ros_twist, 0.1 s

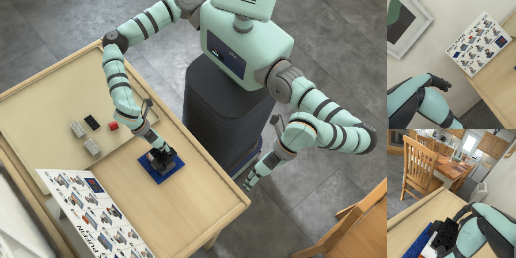R 464 64 981, -29 1 -96, 6 100 -1, 36, tips 14 6 95, 13 72 96, 5 38 54. L 399 396 1218, 0 0 -100, -100 0 0, 81, tips 13 10 103, 18 -89 104, 3 -90 105. Base. Camera 876 514 2324, -36 -28 -89, -72 69 7

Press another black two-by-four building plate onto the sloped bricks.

right_twist: {linear: {x: -0.016, y: 0.027, z: -0.045}, angular: {x: 0.01, y: 0.02, z: -0.04}}
right_gripper: {position: 0.021}
right_thumb: {thumb_x: 0.000, thumb_y: 0.000, thumb_z: 0.000}
right_index: {index_x: 0.000, index_y: 0.000, index_z: 0.000}
right_middle: {middle_x: 0.000, middle_y: 0.000, middle_z: 0.000}
left_twist: {linear: {x: 0.000, y: 0.000, z: 0.000}, angular: {x: 0.00, y: 0.00, z: 0.00}}
left_gripper: {position: 0.081}
left_thumb: {thumb_x: 0.000, thumb_y: 0.000, thumb_z: 0.000}
left_index: {index_x: 0.000, index_y: 0.000, index_z: 0.000}
left_middle: {middle_x: 0.000, middle_y: 0.000, middle_z: 0.000}
cmd_vel: {linear: {x: 0.000, y: 0.000}, angular: {z: 0.00}}
